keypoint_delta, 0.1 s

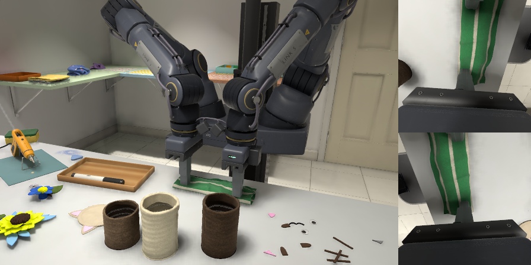R -31 343 658, 0 100 0, -40 0 -92, 0. L 92 343 604, 0 100 0, 40 0 92, 0. Base. Camera 1105, 0 32 95, 100 -1 0

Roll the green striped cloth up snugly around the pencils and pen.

R493502486501499500501499500 L493501486 B500500500
